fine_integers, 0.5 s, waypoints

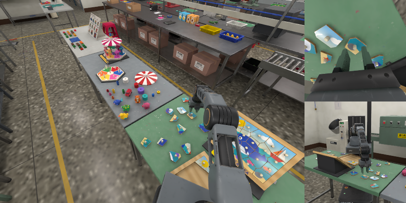R 660 137 66, 0 0 -100, 33 -94 0, 34. Base. Camera 14 197 776, 63 26 -74, 38 -92 0
65978,13701,6558,-30951,-5310,17,3386,0,0,0

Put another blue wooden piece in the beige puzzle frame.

65955,13992,3060,-30955,-5308,12,3386,-9,0,-4
